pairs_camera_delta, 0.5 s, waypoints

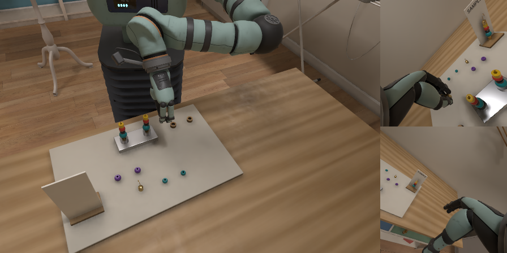R -427 -159 443, -8 64 76, 13 76 -63, 81, tips 13 -10 103, 18 89 104, 3 90 105. L -69 -27 602, -8 65 76, -49 -69 53, 5, tips 13 -31 105, 20 -49 106, 6 -49 106. Camera 1401, 8 -65 -76

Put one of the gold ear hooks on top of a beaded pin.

R: position x=+0 y=-1 z=+0 rotation rx=+0.0 ry=+0.0 rz=+0.0 | L: position x=-39 y=-19 z=-13 rotation rx=+2.2 ry=-15.7 rz=-19.0 grip=-5 thumb thumb_x=+0 thumb_y=-5 thumb_z=-1 index index_x=-1 index_y=+2 index_z=-1 middle middle_x=+0 middle_y=+3 middle_z=-1
